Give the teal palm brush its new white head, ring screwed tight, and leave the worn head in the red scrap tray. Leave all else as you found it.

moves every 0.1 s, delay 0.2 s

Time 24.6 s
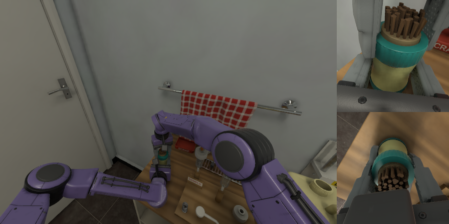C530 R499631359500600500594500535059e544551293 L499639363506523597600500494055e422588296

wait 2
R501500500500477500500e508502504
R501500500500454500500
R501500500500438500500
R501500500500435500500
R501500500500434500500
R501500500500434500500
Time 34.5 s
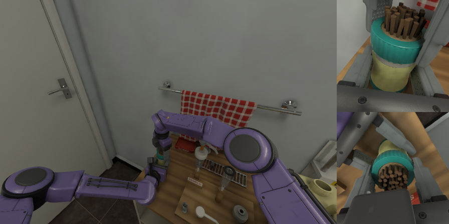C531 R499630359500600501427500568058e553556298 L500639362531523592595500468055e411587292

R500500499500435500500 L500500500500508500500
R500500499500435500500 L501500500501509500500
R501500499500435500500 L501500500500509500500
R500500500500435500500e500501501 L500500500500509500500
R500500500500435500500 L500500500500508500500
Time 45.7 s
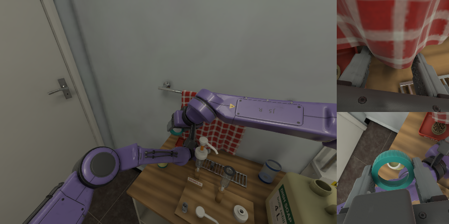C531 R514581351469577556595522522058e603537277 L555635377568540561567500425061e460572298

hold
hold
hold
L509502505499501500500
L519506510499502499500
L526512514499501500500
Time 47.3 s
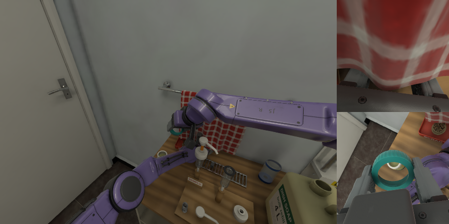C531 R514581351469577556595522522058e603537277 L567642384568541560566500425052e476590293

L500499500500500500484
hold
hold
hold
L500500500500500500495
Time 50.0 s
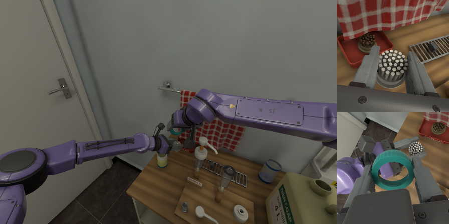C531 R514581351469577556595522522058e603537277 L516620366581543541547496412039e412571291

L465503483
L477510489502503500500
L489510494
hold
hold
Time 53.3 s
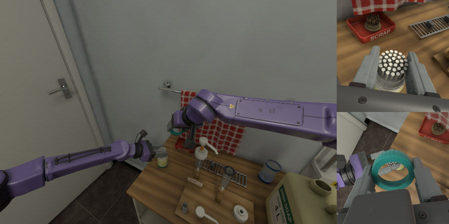C530 R514581351469577556595522522058e603537277 L502624360583541538541500409039e399578283

hold
hold
hold
R498506501497500498500 L501502499500502500500
R494514502493500496500 L500505499499505500500
R489523505488500493500 L500509499499509499500
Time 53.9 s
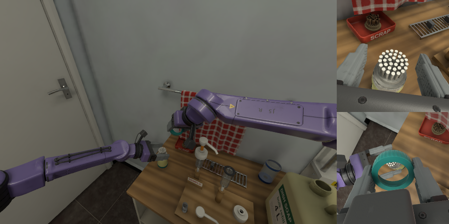C531 R514581351470577556595522522058e602537277 L502624360583541538541500409073e399578283

R485529507484500491500 L499513499499512499500
R483534507482500490500 L500515498500514498500
R482536507481500491500 L500515498500514497500
R482536507481500491500 L499515498500514496500
R482535508481500491500 L499514498500514495500
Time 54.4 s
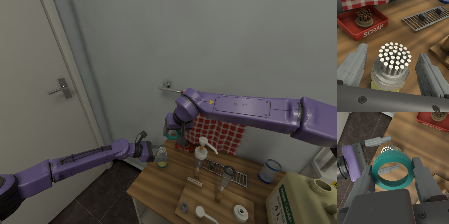C531 R509593354480590538597514518058e587539287 L502629360589540524526499403073e401588285

R483532508482501491500 L497514498501513494500
R484529509482501491500 L497513498501513494500
R487526508485500491500 L496512499501512493500
R489525506488500493500 L497511499501511493500
R494527504492500495500 L499511499501510493500
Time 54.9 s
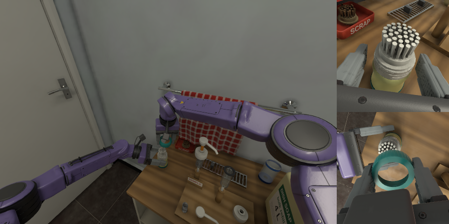C531 R501608357494599510599504514058e564548296 L501635359595532504505499400073e407597288

R497530502 L502509498501509494500
R500529501 L504507498500506496500
R501525500 L506504499500503497500
R501517500
hold
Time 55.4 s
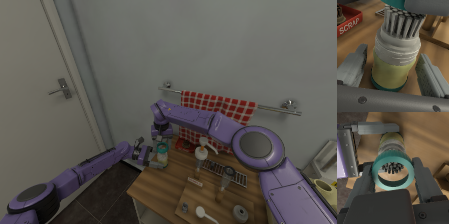C531 R499621359500600500599500514058e557557299 L501639358597523491491500400073e414603290

L501500500
L501500500500500500489
hold
hold
L500500500500500500483
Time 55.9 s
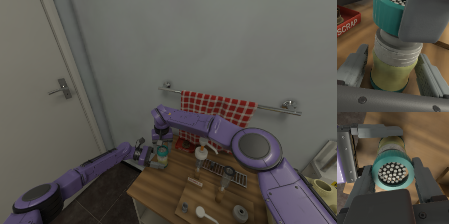C531 R499624359500600500599500514058e557558299 L502640358597522491491500400062e415604290

hold
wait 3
R499501501
hold
R499502501
hold
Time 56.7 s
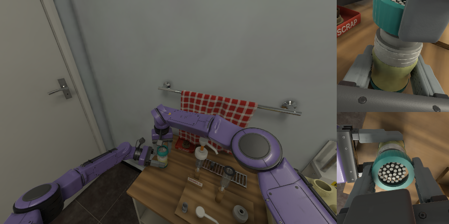C531 R499624359500600500599500514058e557558300 L502640358597522491491500400054e415604290

R500502500
R500502500
R500503500
R500504500
R500505500
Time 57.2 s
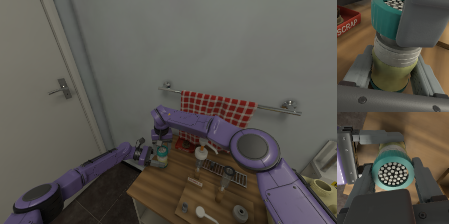C531 R499625359500600500599500514058e557558300 L502640358597522491491500400054e415604290

R500506499
R500506500
R500505500
R500504500
R500503499
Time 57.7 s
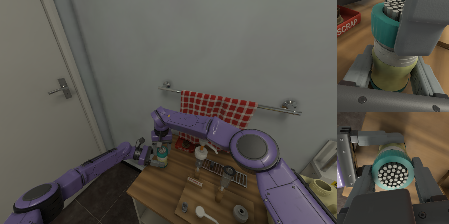C531 R499627359500600500599500514058e557559300 L502640358597522491491500400054e415604290

R500502499
R500502500
R500503500
R500504500
R500504500
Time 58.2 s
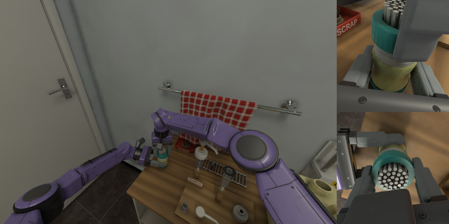C531 R499628359500600500599500514058e557560300 L502640358597522491491500400054e415604290

hold
hold
R500501500500522500500
R500501500500544500500e497496498
R500501500500560500500
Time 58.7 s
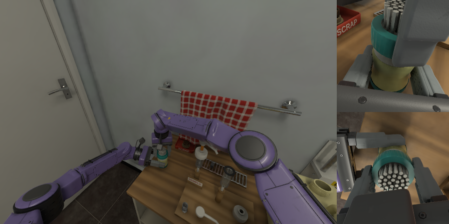C530 R498629359500600500599500513058e557560301 L502640358597522491491500400054e415604290

R500501500500563500500
R500501500500564500500
R500501500500564500500
R500501500500564500500
R500501500500564500500
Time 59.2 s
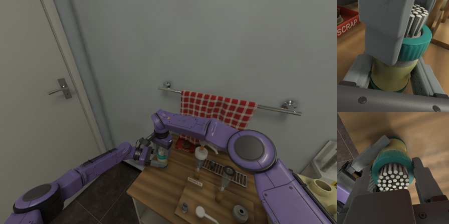C530 R498629359500600500571500429058e556559300 L502640358597522491491500400054e415604290

R500501500500564500500
R500501500500564500500e497496498
R500501500500564500500 Le500503499
R500501500500564500500
R500501500500564500500
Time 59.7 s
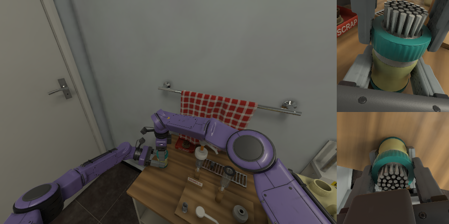C530 R498630359500600500479500402058e555558299 L502640358597522491491500400054e415604290

R500501500500563500500
R500501500500563500500
R500501500500564500500
R500501500500564500500e496495497
R500501500500564500500
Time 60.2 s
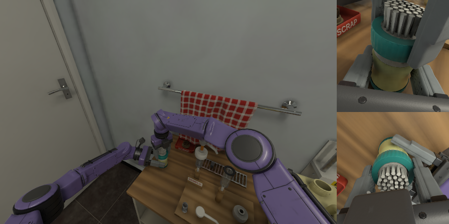C530 R498630359500600500404500473058e554557299 L502640358597522491491500400054e415604290

R500501500500564500500
R500501500500564500500
R500501500500564500500
R500501500500564500500
R500501500500564500500
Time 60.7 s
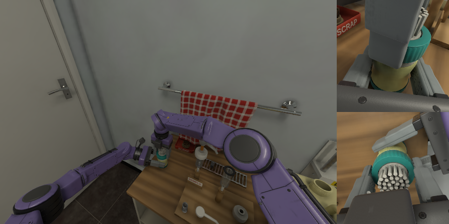C530 R498630359500600500419500559058e552555298 L502640358597522491491500400054e415604290

R500501500500564500500e493495496
R500501500500563500500
R500501500500563500500
R500501500500564500500
R500501500500564500500
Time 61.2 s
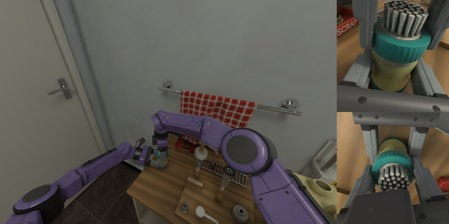C530 R498630359500600500505500600058e550554296 L502640358597522491491500400054e415604290

R500501500500564500500
R500501500500560500500
R500501500500542500500e493497497
R500501501500521500500
hold
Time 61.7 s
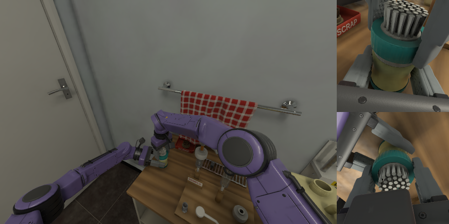C530 R498630359500600500585500553058e547552295 L502640358597522491491500400054e415604290

hold
hold
R500501500500500500510
hold
hold
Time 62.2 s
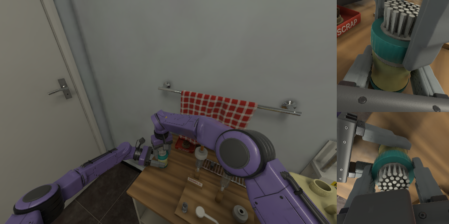C530 R498630359500600500590500543060e547552295 L502640358597522491491500400054e415604290

hold
R500499500500487500500
R500499500500466500500
R500500500500447500500
R501500500500438501500
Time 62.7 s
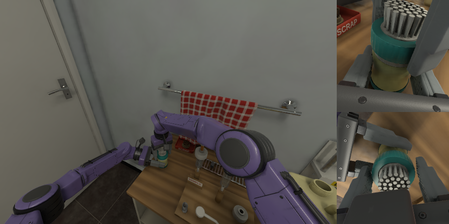C531 R498631359500600500582500557068e547553295 L502640358597522491491500400054e415604290

R501500500500436500500
R500500500500436500500
R500500500500435500500
R500499500500435500500e503503502
R500500500500435500500
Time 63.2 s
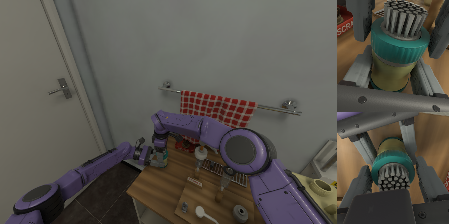C531 R499631359500600500488500599068e551555297 L502640358597522491491500400054e415604290

R500500500500435500500
R500500500500436500500
R500500500500436500500
R500500500500435500500
R500500500500435500500
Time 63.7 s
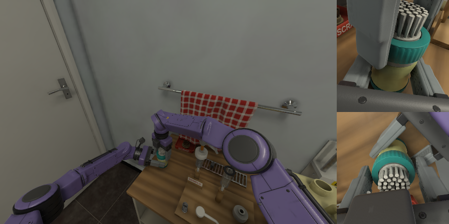C531 R498630359500600500414500552068e553556298 L502639358597522491491500400054e415604290

R500500500500435500500e502501501
R500500500500435500500
R500500500500435500500
R500500500500436500500
R500500500500436500500
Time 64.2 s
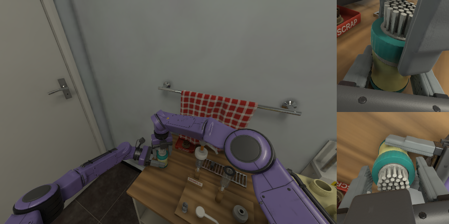C530 R498630359500600500411501455068e554557299 L502640358597522491491500400054e415604290

R500500500500435500500
R500500500499435500500
R500500500499435500500
R500500500500436500500e501500500
R500500500500435501500
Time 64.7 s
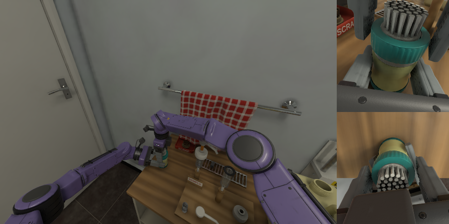C531 R498630359500600500491500400068e555559300 L502640358597522491491500400054e415604290

R500500500500435500500
R500500500500435500500
R500500500500436500500
R500500500500436500500
R501500500500435500500
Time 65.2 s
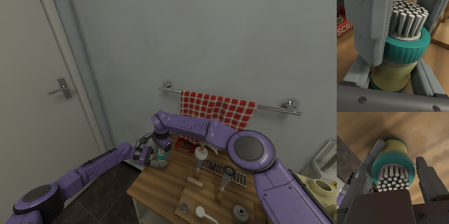C531 R498631359500600500585500447068e556560300 L502640358597522491491500400054e415604290

R500500500500435500500
R500499500500447500500
R500500500500469500500
hold
hold
